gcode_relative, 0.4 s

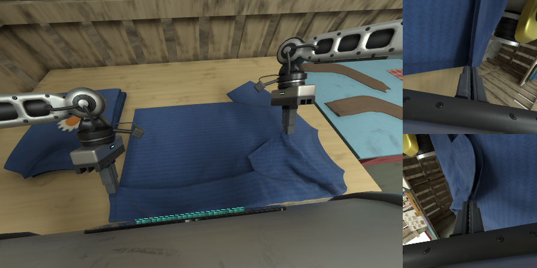R 308 -287 882, -71 -1 -70, 70 1 -71, 2. L 203 211 851, -67 -1 -74, -74 -2 67, 2. Base. Head -6 57. Camera 109 -7 1212, 54 -5 -84, -10 -99 0

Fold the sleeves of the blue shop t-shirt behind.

T1 G91 G1 X22.8 Y1.8 Z-23.3 A-0.2 B2.8 C0.4 S0.0
T2 G91 G1 X7.8 Y0.4 Z-9.3 A-0.4 B1.1 C0.0 S0.0
